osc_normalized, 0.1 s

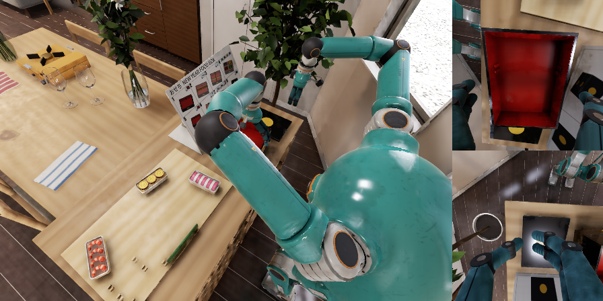R 429 -339 144, -1 0 -100, -24 97 0, 13, tips 0 -16 145, 12 15 147, -12 15 147. L 474 -51 127, 0 0 -100, 97 24 -1, 126, tips 0 89 136, 12 -87 138, -12 -87 138. Base. Camera 184 463 777, 36 -49 -79, -77 -64 4

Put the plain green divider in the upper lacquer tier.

[0.000, 0.000, 0.000, 0.000, 0.000, 0.000, 0.79, 0.000, 0.000, 0.000, 0.000, 0.000, 0.000, 0.000, 0.000, 0.000, -0.009, 0.048, 0.031, 0.000, 0.000, 0.000, -1.00, 0.000, 0.014, 0.000, 0.000, -0.024, -0.007, 0.000, -0.024, -0.007, 0.000, 0.000, 0.000]
